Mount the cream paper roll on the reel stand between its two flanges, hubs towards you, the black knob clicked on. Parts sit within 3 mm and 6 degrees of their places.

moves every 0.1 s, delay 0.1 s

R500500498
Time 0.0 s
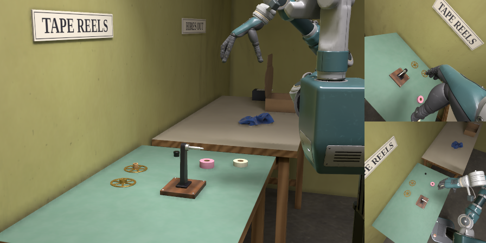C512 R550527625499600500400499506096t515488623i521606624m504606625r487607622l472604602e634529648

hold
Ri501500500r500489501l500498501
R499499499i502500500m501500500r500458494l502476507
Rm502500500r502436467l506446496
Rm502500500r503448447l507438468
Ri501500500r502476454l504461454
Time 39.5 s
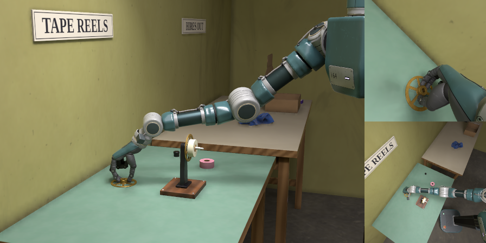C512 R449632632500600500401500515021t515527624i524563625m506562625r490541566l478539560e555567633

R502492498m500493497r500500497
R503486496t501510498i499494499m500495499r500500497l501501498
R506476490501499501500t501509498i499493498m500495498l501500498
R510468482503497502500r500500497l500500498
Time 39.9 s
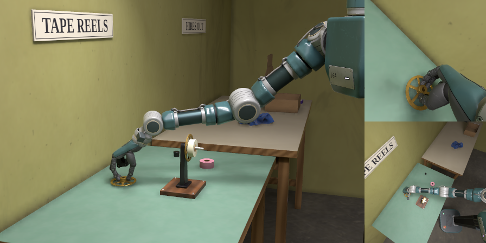C512 R449630631500600500401500515018t515530624i524564626m506562625r490541562l479540556e556568634

R517463470507495504500t501512497r500500497l500500498e516514507
R523463462511492506500t501514496i499493498m499494498l500500498e519516505
R528465457512490508500t502516495i498492497m499494497r500501497l500501498
R530467456513489508500l500501498
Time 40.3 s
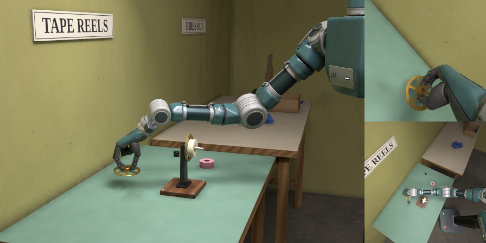C512 R454617622494599509401494508018t515530624i524563625m506562625r490540559l479540554e563574637

R533470456514489508500t502517495i498490497m500492497
R534473457515489508500r499501499l500501499
R536476459514489509500
R537479462514489509500
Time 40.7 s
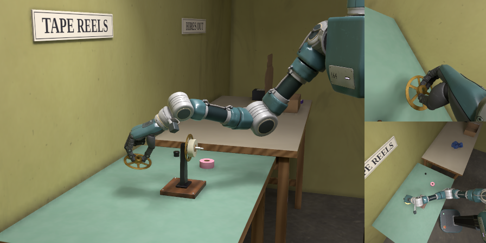C512 R466604605480594526402482491017t516530624i523563625m506561625r490541557l478541552e570580636

R537482466515488509500t501516495m500493497r500501499
R537484470515488508500
R537487474515489508500e511505507
R537490478515489509500
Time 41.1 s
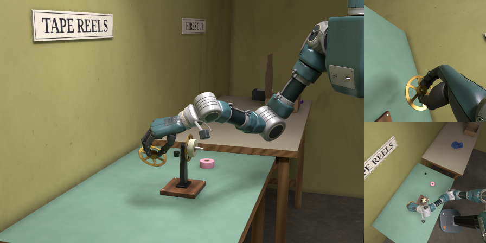C512 R480596592464584540408474471017t516530624i523563625m506561625r490542556l478542551e577584636

R536492483515489509500
R536494487514489508500
R535496491514489508500
R535498495515489509500
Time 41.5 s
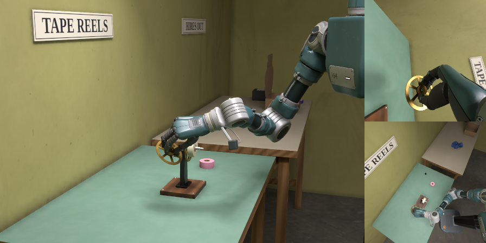C512 R494592585447569550417471452017t516530624i523563625m506561625r490543556l478542551e582586640

R534500499515489509500
R533501502515488509500e514494529
R532503507515489509500e514491533
R531505511515489509500
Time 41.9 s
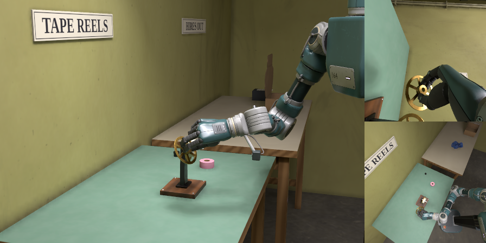C512 R507591584431550552430474433017t516530624i523563625m506561625r490543556l478542551e589586650

R529507515514489508500
R527507518515489509500
R525509522515489509500
R522510525515489509500
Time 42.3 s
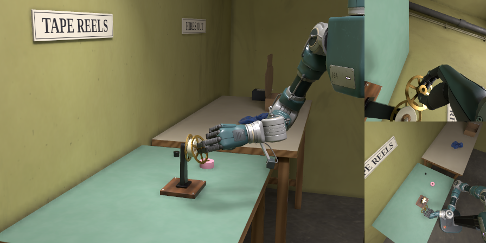C512 R518593590418530549445482419017t516530624i523563625m506561625r490543556l478542551e596580664

R518511528514489508500t500516495l500500499
R514511528514489508500
R508510525513490508500
R503508521511492507500
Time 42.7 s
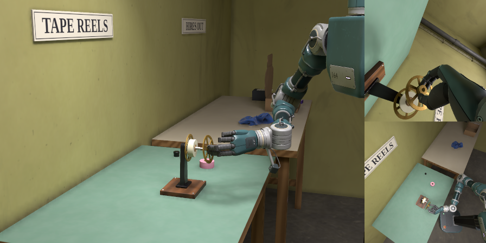C512 R525596600409511539460494409017t516530624i523563625m506561625r490543556l478542551e602569680

R497505514507495504500
R495502509504498502500
R496500503
hold
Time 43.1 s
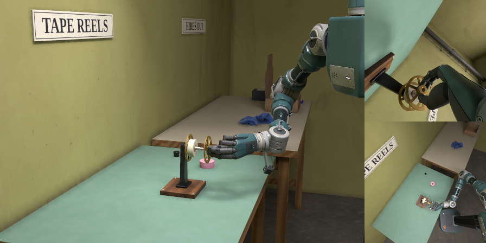C512 R524598607405501532468502405017t516530624i524563625m506561625r490543556l478542551e602562685

hold
hold
R499499500500500501500
R497499500
R494499501501499501500
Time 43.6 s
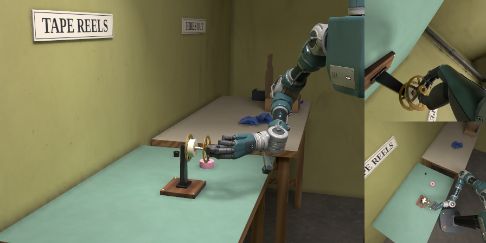C512 R523598607405500532468502405017t516530624i524563625m506561625r490543556l478542551e602562685

R493499501501499501500
R492499502
R493499502
R493499502e494496501
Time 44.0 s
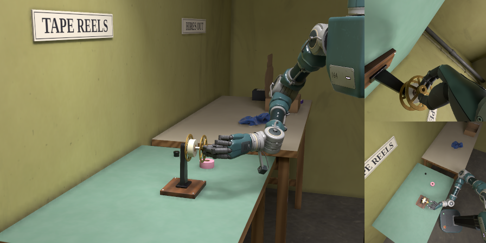C512 R520598608405499531469503405017t516530624i524563625m506561625r490543556l478542551e601562686

R493500502
R492500502
R491499502
R493499502
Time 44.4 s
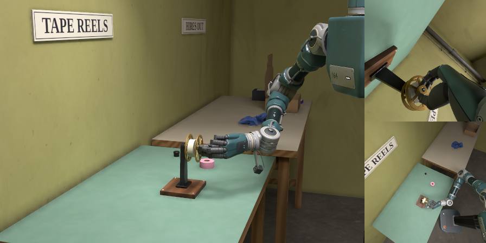C512 R517598609405499531469503405017t516530624i524563625m506561625r490543556l478542551e599561686

R496499501
R499499500
R499499500
hold
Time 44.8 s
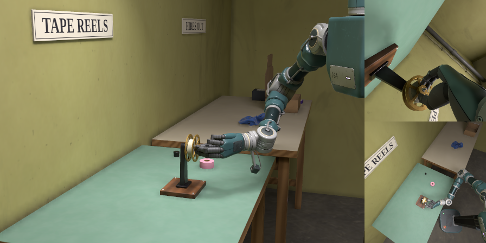C512 R515598610405499531469503405017t516530624i524563625m506561625r490543556l478542551e598560686

hold
Rt499508498i500495499m500497499
R498499500t499500500i500499500m500499500
Rt500499500i500501500m500501500
R499499500t501499500i499502500m500502500
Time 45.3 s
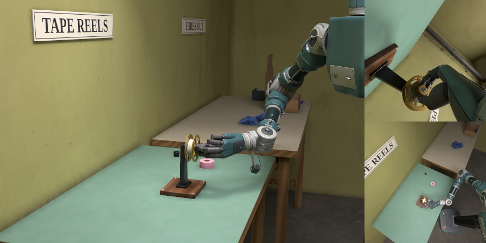C512 R515598610405499531469503405019t515529624i524563625m506562625r490543556l478542551e598560686

R500500500t501498500i500503500m500503500
R501500500t500498500i500504500m500503500
R505500498t500493500i500509500m500508500r500500503l500499503
R512499496t500495500i500510500r500499504
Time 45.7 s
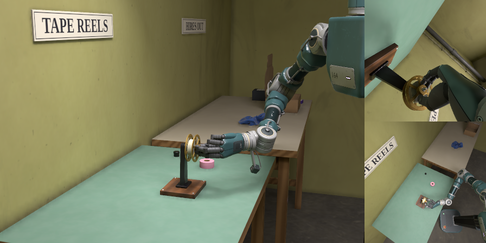C512 R515598610405499531469503405024t515526624i524566625m506565625r490543556l478542551e598560686

R524499493t500496500i500506500m500506500r500498507l501498506
R533499493499501500500i500501500l501499503
R533500499494505498500i500498500r500500504
R527499507489509496500r500500502l500500502
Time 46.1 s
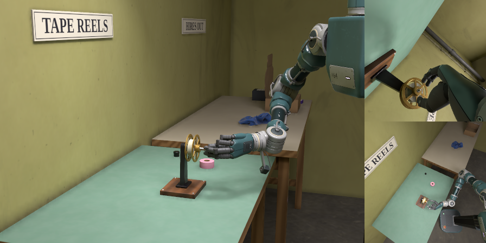C512 R524598608405499532468502405036t515522624i524573625m506572625r490541563l478540556e601561686

R517499515486512495500r500500502l500500503
R509500521485513495500r500500502l500500502
R502500526485513495500r500500502l500500502
R498500529485513495500l501500501e501487509
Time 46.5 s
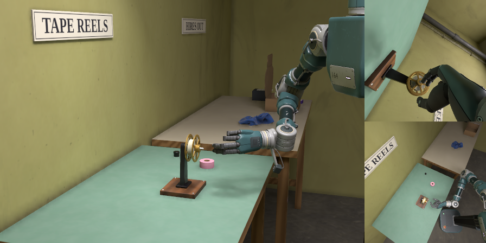C512 R531599616412514546453486413036t515521624i524572625m506572625r490541565l478540558e606561687

R495500531485513495500r500499501
R492500532485513495500
R490500534486513494500
R489500535486513494500
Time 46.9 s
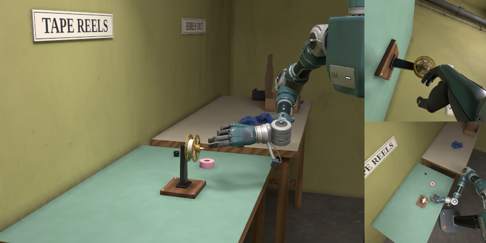C512 R528599629423531556437473428036t515521624i524572625m506572625r490540566l479539559e607556691

R488501536486513494500
R487501537485513495500
R486501538485513495500
R485502539485513495500
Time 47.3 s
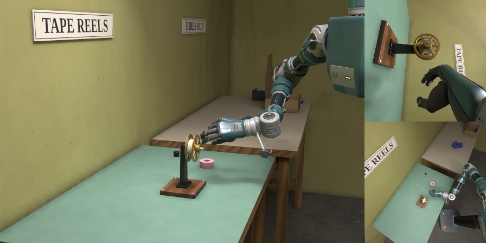C512 R524601645436549560423465447036t515521624i524572625m506572625r490540566l479540559e606548695

R485502539486513494500
R484502539486512494500
R484502539485512494500
R483503539485513495500
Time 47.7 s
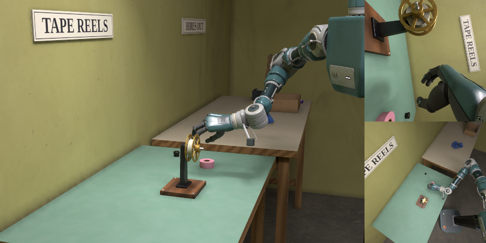C512 R518602661451565558413462469036t515521624i524572625m506572625r490540566l479540559e604537699

R483503539486513495500
R483503539486513495500
R483504539485513494500
R483505539485512494500
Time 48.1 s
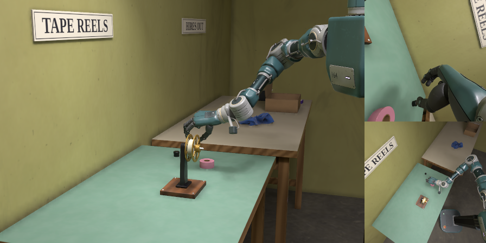C512 R511605678466580550407465493036t515521624i524572625m506572625r490540566l479540559e602528701

R484505538486512495500
R484506538486513495500
R484506537485513495500
R484507536485512495500
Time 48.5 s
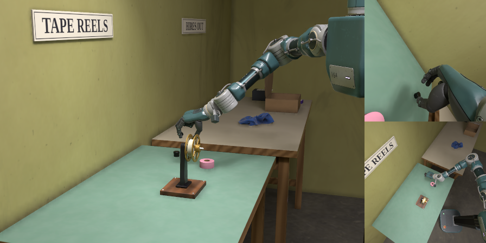C512 R504608693480591536405473517036t515521624i524572625m506572625r490540566l479540559e601524701

R485508534486512495500
R486510532486513495500
R487512530485513495500
R489513527486512495500
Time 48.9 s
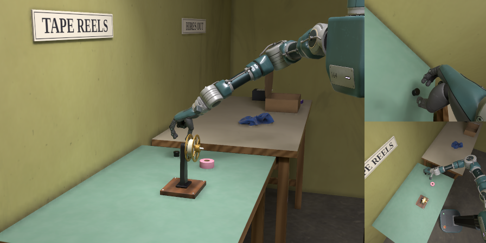C512 R499612707492598518408486537036t515521624i524572625m506572625r490540566l479540559e599529700

R492514521488511496500
R495514514490509497500e486516491
R498512507493505498500
R499508503497502499500
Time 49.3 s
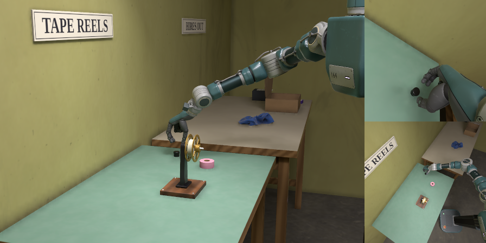C512 R495619715499600501414499551036t515521624i524572625m506572625r490540566l479540559e594536697

R501506500
hold
hold
hold
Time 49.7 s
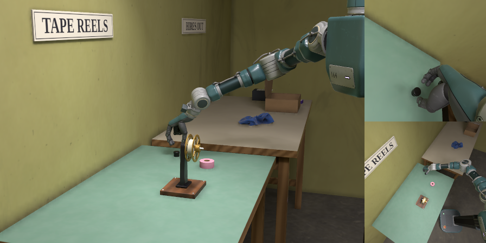C512 R495621715500600500414500552036t515521624i524572625m506572625r490540566l479540559e593539695

R501501499500501500500
R500504499
R500510499
R500515499
R501519499
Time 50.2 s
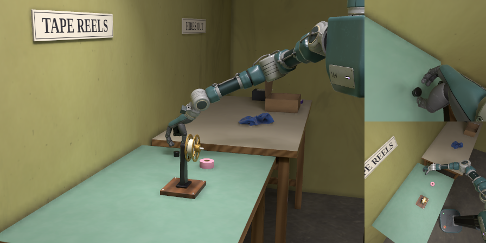C512 R495623715500600500415500553036t515521624i524572625m506572625r490540566l479540559e592540694

R501518499
R501513499
R502508499
hold
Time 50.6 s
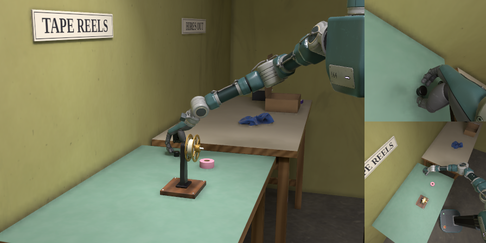C512 R494630715500600500415500553036t515521624i524572625m506572625r490540566l479540559e590545692

hold
hold
R501499499t500503500i500498500m500498500
R501500499t500505500i500496500m500496500
R502501499i500496500m500496500
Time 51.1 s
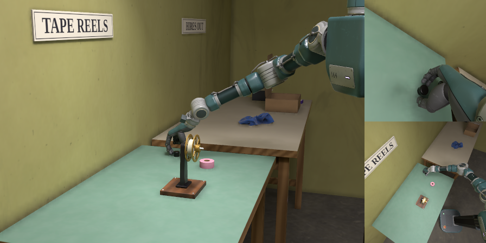C512 R495632715500600500415500553035t515522624i524572625m506572625r490540566l479540559e590546691

Rt500504500i500496500m500496500
Rt500504500i500496500m500496500
R501498498t500504500i500496500m500496500
Rt500504500i500496500m500496500
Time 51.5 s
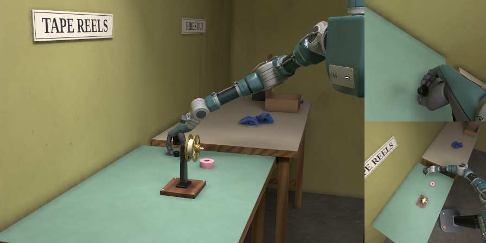C512 R495632715500600500415500553024t515527624i524566625m506567625r490540566l479540559e590547691

R501497498t500504500i500496500m500496500
R502497499t500499500i500501500m500495500
R502496499t500504499i500499499m500499499r500500499
R502493498t500510497i499496499m500497498r500500498l500500498
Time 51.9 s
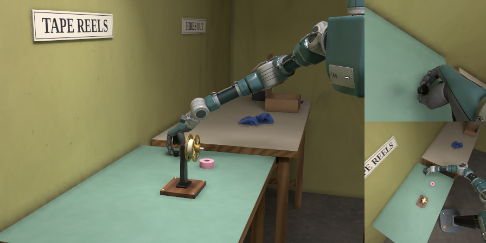C512 R494632715500600500415500553020t515529625i524564626m506563626r490540566l479540559e590546691

R502488497t501513497i499494499r500500497
R505480494502499501500t500509498i499496499r500500497l500500497
R508473488504497501500t501509497i499495498m500495498r500500497
R512471481508493503500i499494498r500500497l501501498
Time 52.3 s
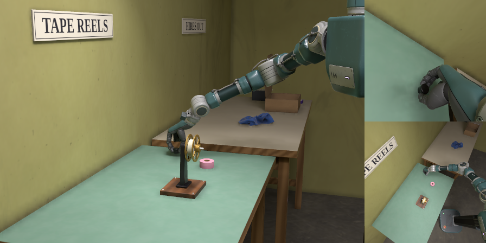C512 R495628715500600501415499552017t515531624i524564625m506563625r490540564l479540557e592543693

R515473475512490504500t501511497r500500497l501501498
R518478470514488505500t501512497i499493499m499494498r500500497l501501498
R518480467514487505500t501513496i499493498r500500497l500500498
R518484465514487505500t501513496i499492498m499493498l500500498
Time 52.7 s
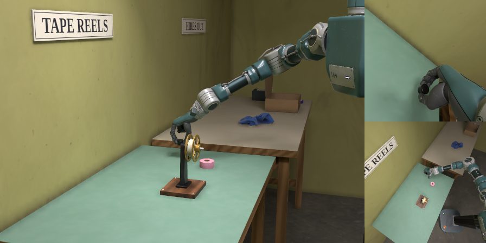C512 R500616706493598516409487540017t515531624i524564625m506563625r490540560l479541554e598532699

R518485465514487505500t501514496r500501498l500500498
R518487464514488505500r500501498
R518488463514488505500
R518491462514488505500r499501499l500501499
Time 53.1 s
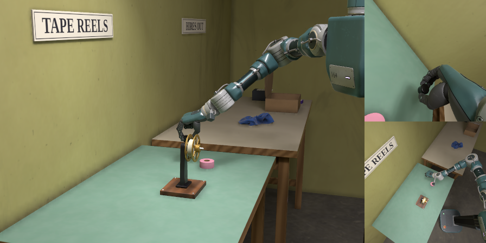C512 R506610693482593534405475520016t515532624i524563625m506562625r490540558l479541552e601525701

R518491462514487505500
R518492462514487505500
R517493461515488505500t502513496r500502499
R516495461515488505500
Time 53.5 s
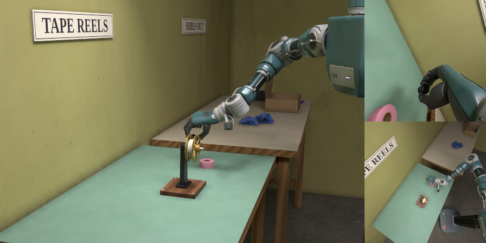C512 R512606678469583547406466497016t515532624i524563625m506562625r490541557l478542551e602526701

R516495461515488505500
R515495461514487505500e502519496
R515496461514487505500e502520495
R514496461514487506500e502522493
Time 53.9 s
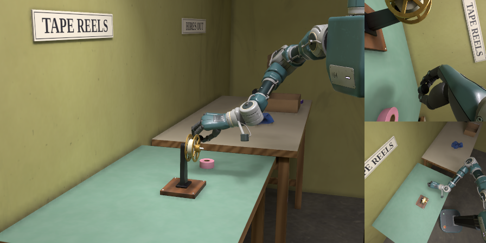C512 R518603663455569556411463474016t515532624i524563625m506562625r490543556l478542551e604535699

R514496461515488506500
R513497461515488506500
R512497461514488505500
R512498462514487505500
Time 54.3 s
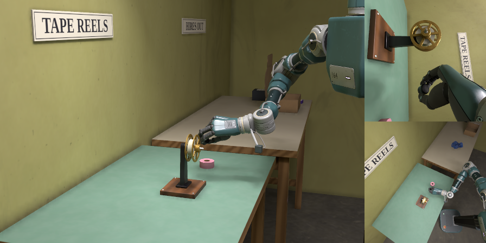C512 R522601647440553560420464452016t515532624i524563625m506562625r490543556l478542551e605546696

R511498463514487505500
R510498464515487505500
R508498464515487506500
R507499465514487506500
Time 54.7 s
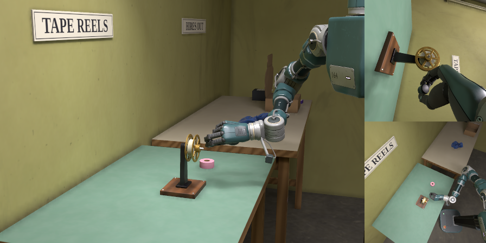C512 R526600632427536558432472432016t515532624i524563625m506562625r490543556l478542551e606555691

R506500466514488505500t501513496i499491497e496513491
R504499468514488505500
R502499470514487505500
R500499474514487505500
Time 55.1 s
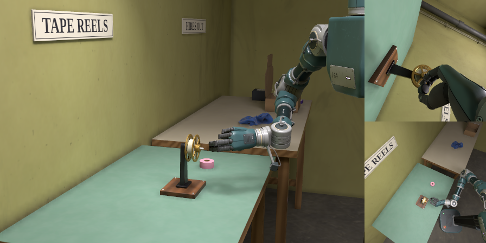C512 R527599618415519550447483417016t515532624i524563625m506562625r490543556l478542551e605561687

R499500477514488505500
R496500483513489505500
R494501489510491504500
R493500495506494502500
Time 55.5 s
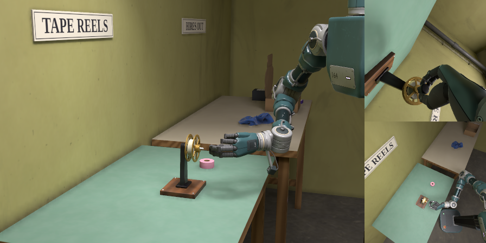C512 R526598608407504537463498407015t515532624i524563625m506562625r490543556l478542551e603563685

R493499498503497501500
R496499499
hold
hold
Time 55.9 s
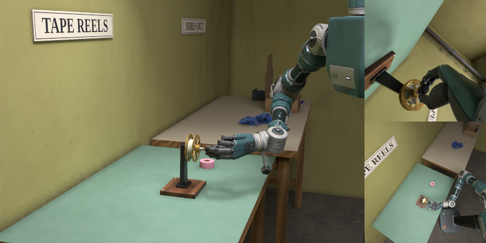C512 R523598607405500532468503405015t515532624i524563625m506562625r490543556l478542551e601562685

hold
R500500500501499501500
R499500501501498501500
R497499502500497501500
R496499502500497501500
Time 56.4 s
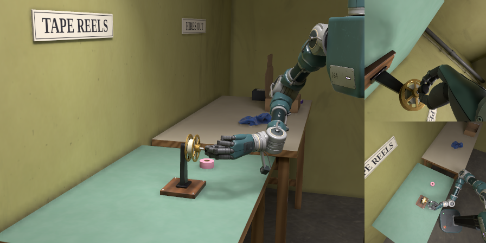C512 R522598608405499531469503405015t515532624i524563625m506562625r490543556l478542551e601562686

R496499502
R496500501
R495500501
R495499501
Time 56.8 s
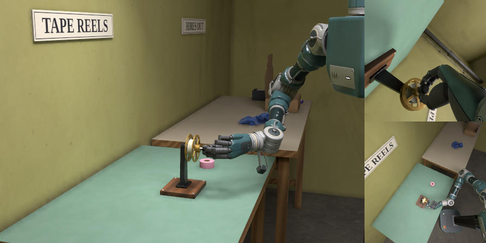C512 R520598609404498529471503404015t515532624i524563625m506562625r490543556l478542551e600560687

R495499501
R496500500
hold
Rt503513496i498491497
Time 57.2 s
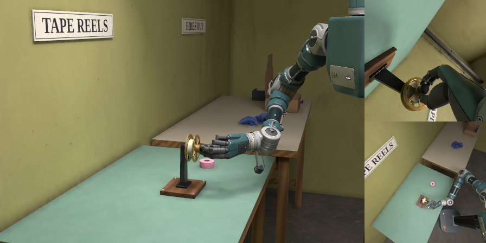C512 R518598609404498529471503404015t514532624i524562625m506561625r490543556l478542551e600560687

hold
hold
Rt501507499i499496499m500497499
Rt499500500i501500500m500501500
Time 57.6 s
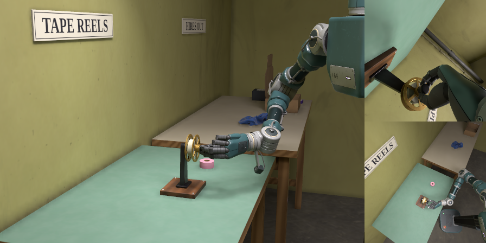C512 R518598609404498529471503404015t515532624i524562625m505561625r490543556l478542551e600560687

Rt500499500i500501500
Rt500499500i500502500m500502500
R500499500t500498500i500502500m500502500
Rt500498500i500503500m500503500
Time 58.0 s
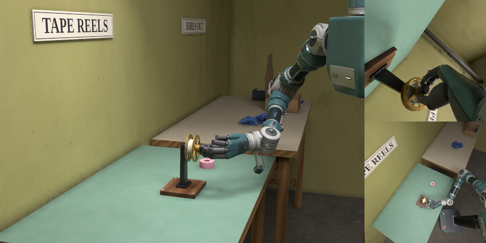C512 R518598609404498529471503404019t514530624i524564625m505563625r490543556l478542551e600560687

Rt500492500i500508500m500509500r500500503l500499501
Rr500499504l500498505
Rt501494500m501506500r500497505l500499504
Rr500498506l500499503
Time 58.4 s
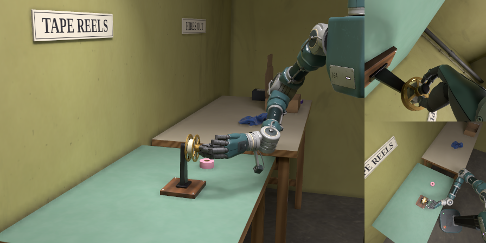C512 R518598609404498529471503404034t514523624i524572625m506571625r490542559l478540554e600560687

Ri499501500r500500504l500500502
Rr500501503
R503500498r500500502l501500502
R506500497
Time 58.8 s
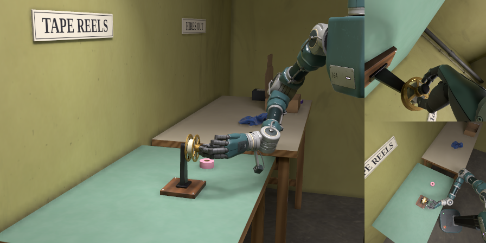C512 R518598609404498529471503404036t515521624i523573625m506572625r490541564l478540557e600560687

R510500495l500500502
R515499493r500500501l500500502
R517499488
R515500484500501500500
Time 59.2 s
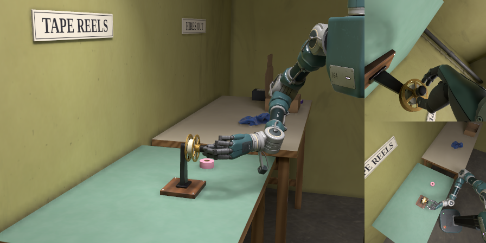C512 R522598607404498529471503404037t515521624i523573625m506572625r490540566l478540559e601561686

R507501482500502500500l501499500e498513489
R498501483500503499500
R491500487
R490500494
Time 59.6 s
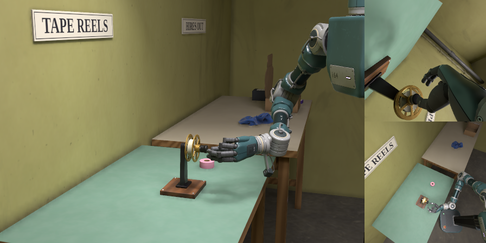C512 R524599601405499531469503405037t515521624i523573625m506572625r490541566l479539559e601566682

R491500500
R492500502
R491499503
R488499504500500500500
